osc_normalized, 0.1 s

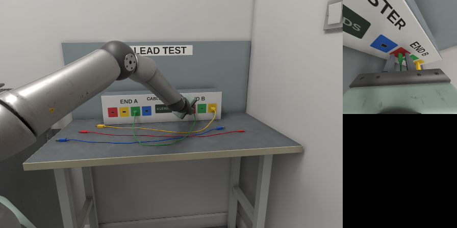R 911 111 69, 91 23 -36, 42 -45 78, 28. Camera 13 -432 334, 78 57 -27, 59 -81 -2

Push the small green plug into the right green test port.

[-0.003, 0.000, -0.002, -0.073, -0.071, -0.002, 0.48]
